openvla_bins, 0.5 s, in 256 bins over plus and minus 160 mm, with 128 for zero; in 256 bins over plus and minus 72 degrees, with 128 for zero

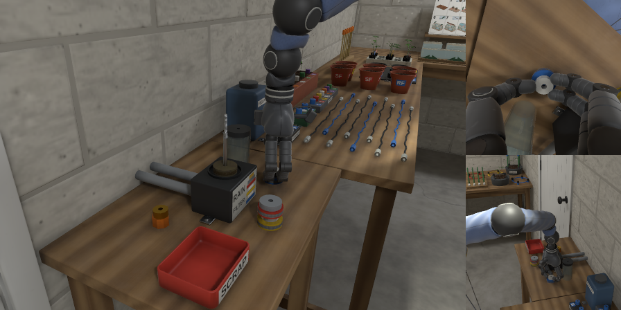R 93 43 813, -3 90 43, 2 43 -90, 20, tips 0 -23 158, 15 21 160, -15 19 160. Camera 398, 2 -91 -42

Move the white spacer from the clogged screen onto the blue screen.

130 128 128 128 128 128 9 128 128 128 128 128 128 128 128 128
